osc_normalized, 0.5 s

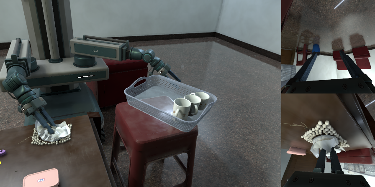R 598 -55 26, 57 46 -68, -63 78 0, 12. L 421 642 44, 49 63 -60, -79 62 0, 80. Camera 1320 -9 584, -79 36 -50, 39 92 6

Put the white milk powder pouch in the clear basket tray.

[-0.002, 0.000, 0.000, 0.000, 0.000, 0.000, 0.84, 0.000, 0.000, 0.000, 0.000, 0.000, 0.000, -1.00]
